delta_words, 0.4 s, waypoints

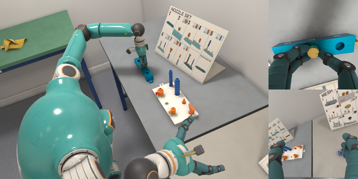R 113 557 299, 69 50 53, 34 42 -84, 126, tips 0 -75 146, 12 74 147, -12 74 147. L -65 833 998, 1 100 0, -17 0 99, 16, tips 0 19 145, 12 -16 146, -12 -13 146. Base. Camera 885, -10 72 69, 99 14 0

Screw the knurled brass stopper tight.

R right 0 L near 1 cw 48 close 15t500479490i500517493m500516493 B500500500
